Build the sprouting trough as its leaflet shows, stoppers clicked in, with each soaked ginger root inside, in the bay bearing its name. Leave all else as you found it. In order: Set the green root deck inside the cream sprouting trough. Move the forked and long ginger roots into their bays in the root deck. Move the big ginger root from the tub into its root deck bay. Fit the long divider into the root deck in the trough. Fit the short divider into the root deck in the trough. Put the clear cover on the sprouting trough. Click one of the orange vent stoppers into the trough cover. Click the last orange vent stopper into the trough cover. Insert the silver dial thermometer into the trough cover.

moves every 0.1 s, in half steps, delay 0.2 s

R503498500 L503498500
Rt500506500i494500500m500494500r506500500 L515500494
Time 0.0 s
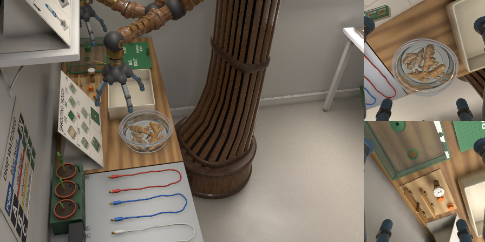C545 R377786704500600500550500413195t500390679i609500679m500609679r391500679e476738677 L439785572500600500450500587196t500610679i610500679m500390679r390500679e501720656

Rt500512500i489500500m500489500r511500500 L531500486
R504496498t500511500i489500500m500489500r511500500 L555502472
Rt500508500i489500500m500489500r511500500 L577502461
Rt500505500i489500500m500489500r511500500 L594504452
Rt500505500i489500500m500489500r511500500 L598504450
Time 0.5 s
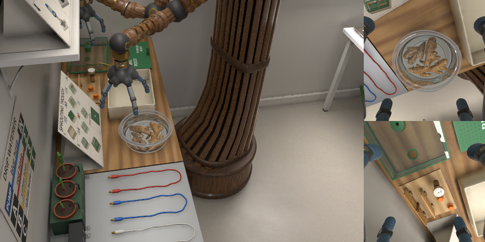C545 R377785704500600500550500413173t500404679i596500679m500596679r404500679e476738677 L449786567500600500450500587196t500610679i610500679m500390679r390500679e505724655

Rt500506500i489500500m500489500r511500500 L601506450
Rt500507500i489500500m500489500r511500500 L601506450e520526475
Rt500508500i489500500m500489500r511500500 L601506450e518524471
R503496500t500508500i489500500m500489500r511500500 L601504450e512518469
R503496500t500509500i489500500m500489500r511500500 L601504450e493502474
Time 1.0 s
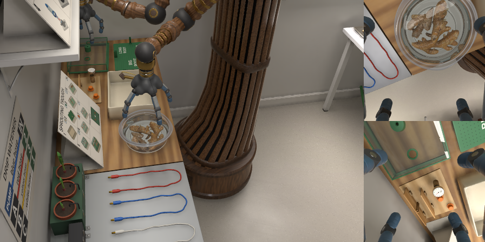C545 R378785704500600500550500413145t500414679i578500679m500578679r422500679e476738677 L476787553500600500450500587196t500610679i610500679m500390679r390500679e513733650

Rt500509500i488500500m500488500r512500500 L603506451e486496473
Rt500509500i488500500m500488500r512500500 L603506454e480492471
Rt500509500i488500500m500488500r512500500 L603506457e492502465
Rt500511500i489500500m500489500r511500500 L604508460e511518460
Rt500512500i494500500m500494500r506500500 L607510462e501510460
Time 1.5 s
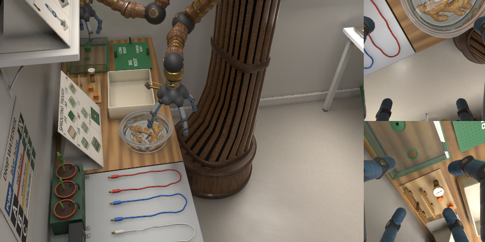C545 R378785704500600500550500413116t500427679i563500679m500563679r437500679e476738677 L501789541499600500450499587196t500610679i610500679m500390679r390500679e511733644

Rt500512500i496500500m500496500r504500500 L607512468e494502459
Rt500501499i497500499m500497499r503500499 L606514472e509512459
R502498501t500508498i486500496m500486496r514500496 L608516476
Rt500504500i500500499m500500499r500500499 L610516480
R503496500i504500501m500504501r496500501 L609518484
